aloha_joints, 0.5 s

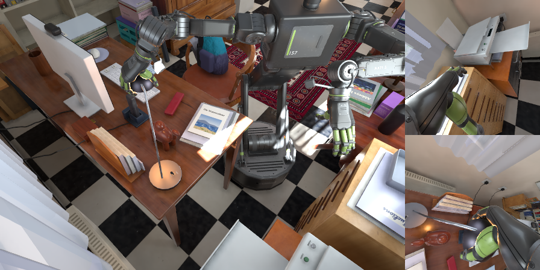R joints -26 97 51 77 60 -112 52, 324 -662 376, -24 13 -96, 21 -96 -19, 63, tips 13 1 125, 21 79 125, 4 80 125, -14 90 121, -30 91 109. L joints 99 13 -91 99 62 -87 87, 495 -40 268, 0 0 -100, -100 0 0, 96, tips 15 36 106, 21 -130 107, 4 -131 108, -13 -131 104, -31 -124 85. Torso joints 423. Camera 970 -509 935, -61 5 -79, 8 100 0
[1.721, 0.221, -1.589, 1.724, 1.075, -1.524, 1.523, 1.00, 0.015, 0.036, 0.106, 0.021, -0.130, 0.107, 0.004, -0.131, 0.108, -0.013, -0.131, 0.104, -0.031, -0.124, 0.085, -0.449, 1.699, 0.885, 1.348, 1.048, -1.962, 0.909, 0.66, 0.013, 0.001, 0.125, 0.021, 0.079, 0.125, 0.004, 0.080, 0.125, -0.014, 0.090, 0.121, -0.030, 0.091, 0.109, 0.423]

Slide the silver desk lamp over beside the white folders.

[1.723, 0.216, -1.587, 1.717, 1.078, -1.524, 1.519, 1.00, 0.015, 0.036, 0.106, 0.021, -0.130, 0.107, 0.004, -0.130, 0.108, -0.013, -0.131, 0.104, -0.031, -0.125, 0.084, -0.178, 1.869, 0.406, 1.475, 1.362, -2.009, 1.438, 0.50, 0.016, 0.032, 0.124, 0.020, 0.072, 0.124, 0.004, 0.076, 0.123, -0.012, 0.081, 0.121, -0.025, 0.086, 0.110, 0.422]
